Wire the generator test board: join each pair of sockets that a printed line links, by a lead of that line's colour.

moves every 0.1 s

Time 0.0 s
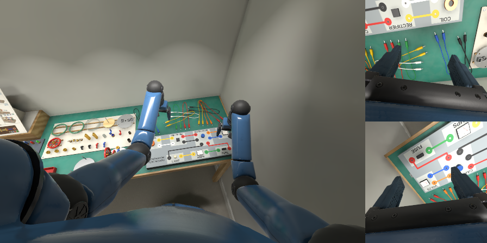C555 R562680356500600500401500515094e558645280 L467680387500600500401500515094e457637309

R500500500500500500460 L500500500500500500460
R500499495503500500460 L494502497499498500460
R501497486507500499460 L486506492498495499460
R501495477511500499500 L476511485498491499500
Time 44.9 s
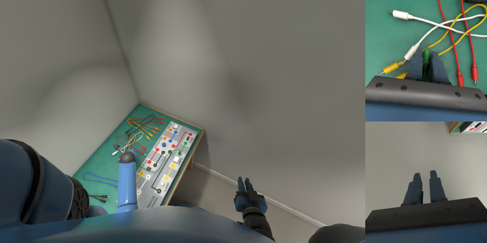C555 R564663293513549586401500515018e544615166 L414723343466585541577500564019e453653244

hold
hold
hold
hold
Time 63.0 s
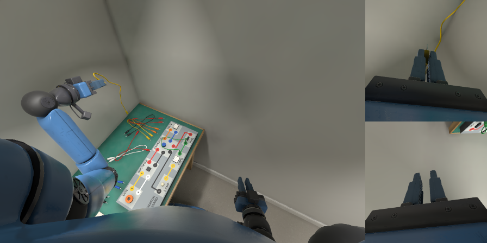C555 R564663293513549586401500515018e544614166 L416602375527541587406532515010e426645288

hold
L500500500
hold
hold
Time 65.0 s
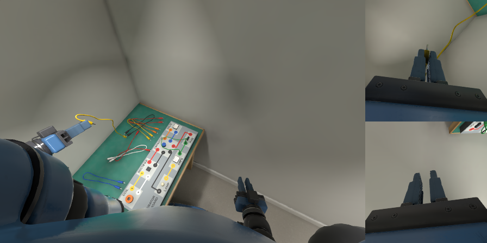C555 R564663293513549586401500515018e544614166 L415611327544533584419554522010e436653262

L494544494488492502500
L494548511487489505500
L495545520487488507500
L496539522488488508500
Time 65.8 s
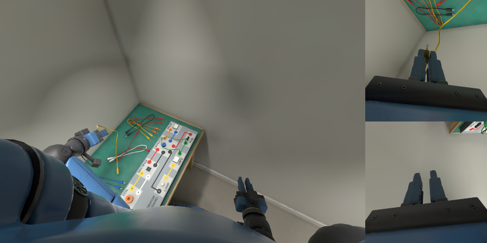C555 R564663293513549586401500515018e544614166 L412645340505567574410535475010e454654253

L500534518490488511500
L502536513490488511500
L506537507491488511500
L511539498491488512500
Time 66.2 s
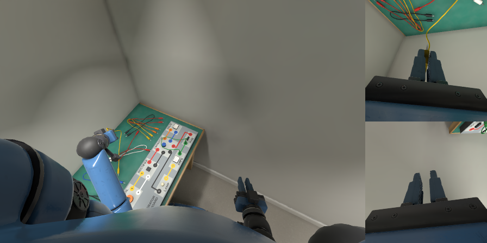C555 R564663293513549586401500515018e544614166 L414662344481576562412515455010e456653245

L515539489492488512500
L519539480494490510500
L521538474496492508500
L523535470498494507500
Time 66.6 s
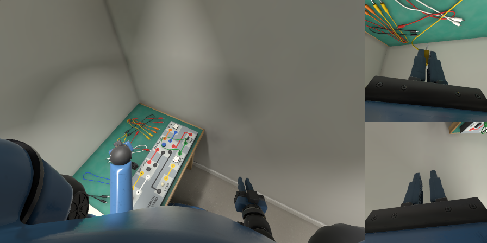C555 R564663293513549586401500515018e544614166 L422679335461577551418498442010e453650229

L525533469499496506500
L528531469501498504500
L530530470503500502500
L528531472504501501500
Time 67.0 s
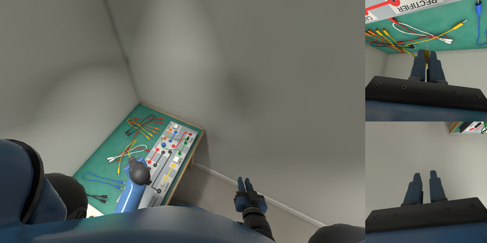C555 R564663293513549586401500515018e544614166 L435693322456573552420494440010e439644216

L526532475504503500500
L520527479505504499500
L513521483507504499500
L507518490505503499500
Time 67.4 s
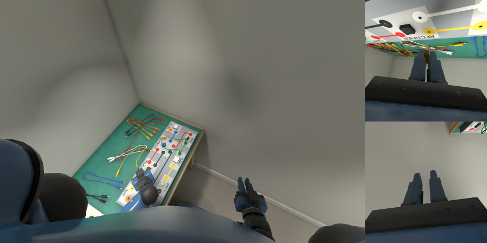C555 R564663293513549586401500515018e544614166 L443704313459568561417499445010e419640218

L502516497
L501510500
hold
hold
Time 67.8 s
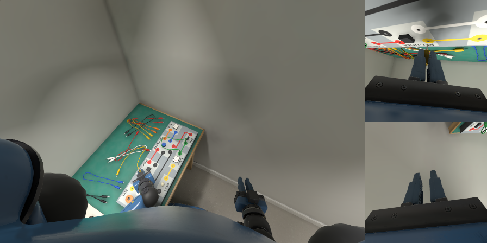C555 R564663293513549586401500515018e544614166 L443708313460568561416500445010e418640220

hold
L499502500
L499504500
L500504500
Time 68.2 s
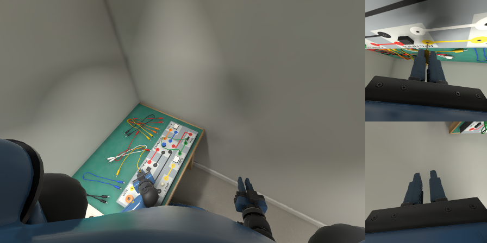C555 R564663293513549586401500515018e544614166 L443709313460568561416500445010e419640220

L500504500
L500504500
L500504500
hold
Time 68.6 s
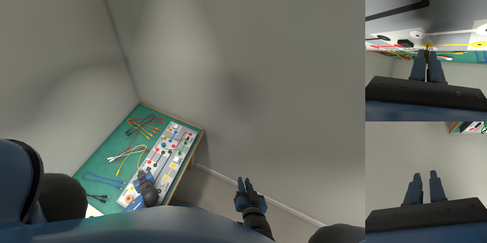C555 R564663293513549586401500515018e544614166 L443710313459568562416500445010e419641220

hold
L500506499499500499500
L500511500
L500512500498500499500
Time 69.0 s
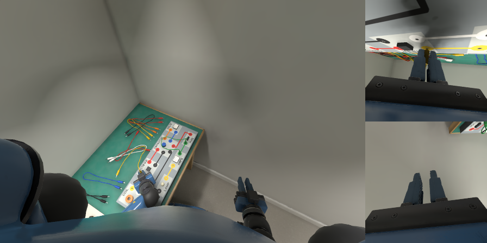C555 R564663293513549586401500515018e544614166 L443712313460567562416500445010e419641221

L500511500497500498500
L499510500498500498500
L500506500499500500500
L500502500499500500500
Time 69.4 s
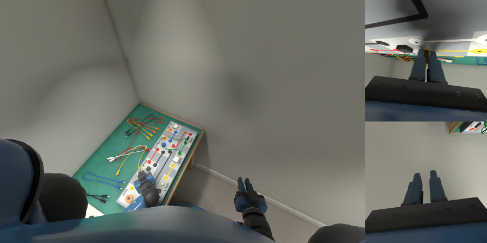C555 R564663294513549586401500515018e544614167 L443713314459567562417500445010e420641221

L500499499
L500498499
L500498499500500500500
hold
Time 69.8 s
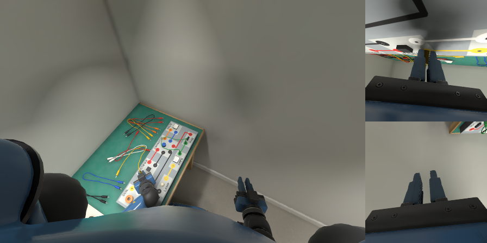C555 R564663293513549586401500515018e544614166 L443713313460568561416500445010e420641220

hold
L500500500
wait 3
L500500499500500500510
L500500499500500500508
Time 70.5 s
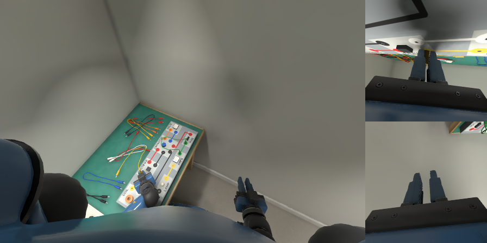C555 R564663293513549586401500515018e544614166 L443713313460568562416500445010e420641220

hold
hold
L500499500
L503490496
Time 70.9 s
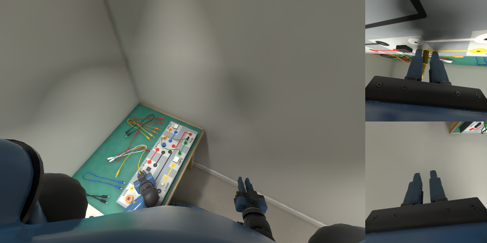C555 R564663293513549586401500515018e544614166 L443713313460568561416500445018e419641221

L506479491
L504472493495500502500
L499470498488500504500
L494475503484500504500
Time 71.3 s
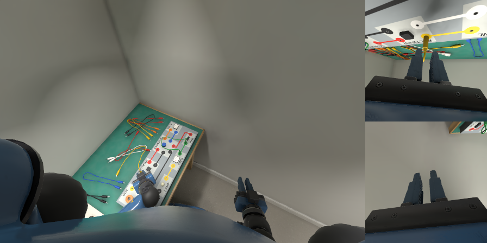C555 R564663293513549586401500515018e545614166 L444704310459571558416496445018e417640220

L491481507483500504500
L487487509482501505500
L484491510481503504500
L482495511481504503500
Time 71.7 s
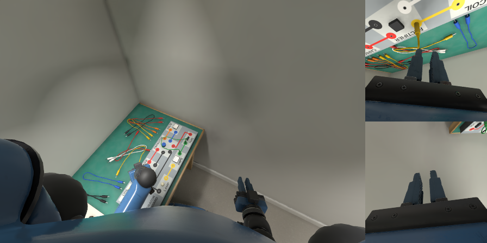C555 R564663293513549586401500515018e544614166 L438696314455582535416474452018e434645220

L480498511482505502500
L479500510482506501500
L478501510482506500500
L478503510482506499500
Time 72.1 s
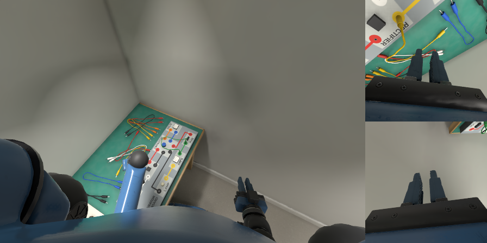C555 R564663293513549586401500515018e544614166 L429695318456588515413462468018e447650230

L479505510482507498500
L479507510482507497500
L479508509483507497500
L479508508483507496500
